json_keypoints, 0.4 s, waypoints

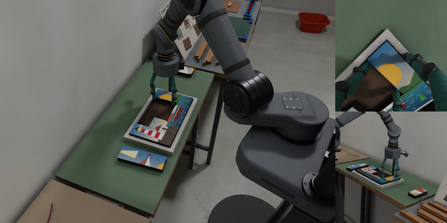R 554 -24 35, 1 0 -100, 26 -96 0, 86. Base. Camera 57 612 756, 43 -56 -71, -80 -60 -1
{"arm": {"points": [553.2, -23.9, 154.9, 540.0, 27.3, 34.9, 567.8, -74.5, 34.8]}, "base": [0.0, 0.0, 0.000]}

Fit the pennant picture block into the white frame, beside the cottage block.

{"arm": {"points": [553.6, -21.9, 168.6, 539.0, 28.5, 48.5, 568.0, -73.0, 48.8]}, "base": [-0.6, -0.2, 0.000]}
